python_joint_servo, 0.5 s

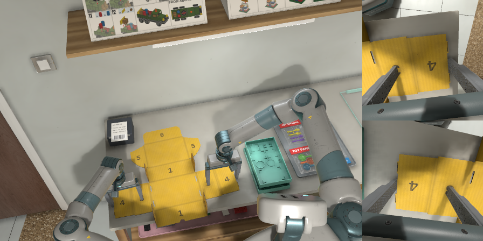R joints 99 23 -124 101 -87 56 -94, 589 -106 15, 1 4 -100, 20 98 4, 117. L joints 83 43 -99 83 88 -75 29, 673 309 15, -1 -4 -100, 20 98 -4, 116. Torso joints 670. Base. Camera -237 334 1473, 63 -21 -75, -40 -91 -7
right.servo_j([1.728, 0.405, -2.170, 1.757, -1.515, 0.980, -1.646])
right.gripper.move(0.117)
left.servo_j([1.454, 0.748, -1.732, 1.450, 1.543, -1.300, 0.507])
left.gripper.move(0.116)
torso.move(0.670)
base.move(0.000, 0.000, 0.000)

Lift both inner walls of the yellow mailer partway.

right.servo_j([1.763, 0.401, -2.163, 1.770, -1.481, 0.988, -1.648])
right.gripper.move(0.116)
left.servo_j([1.481, 0.752, -1.720, 1.474, 1.557, -1.331, 0.522])
